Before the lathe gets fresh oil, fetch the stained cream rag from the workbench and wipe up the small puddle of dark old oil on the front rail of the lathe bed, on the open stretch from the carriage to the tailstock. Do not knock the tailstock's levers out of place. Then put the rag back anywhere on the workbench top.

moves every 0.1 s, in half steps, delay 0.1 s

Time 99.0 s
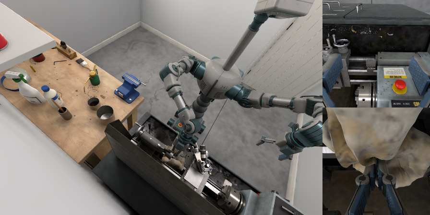C558 R547699297472584453585500448002e534644399 L649650296500600500580500440096e710618343

R493500508
R479500519
R466500526
R461500529
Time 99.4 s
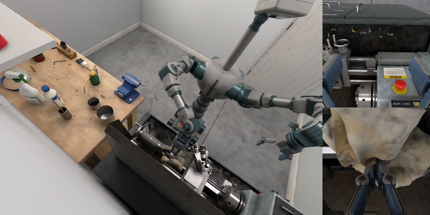C558 R545699299472583453586500448002e533644400 L649650296500600500580500440096e710618343

R462500531
R468500525
R478500517
R488500511
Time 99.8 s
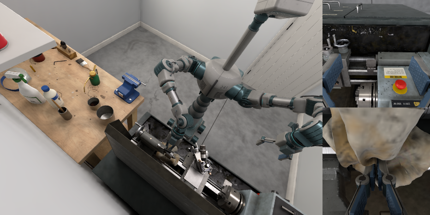C558 R538699304472583452586499448002e527644406 L649650296500600500580500440096e710618343

hold
hold
hold
R503492510
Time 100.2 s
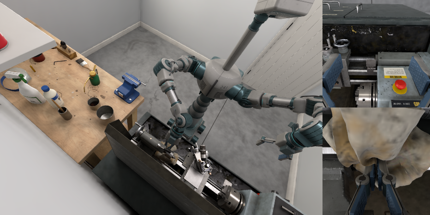C558 R537699305472583453586500448002e526644407 L649650296500600500580500440096e710618343

R510480517
R517462530
R519450542
R516444553e494464533
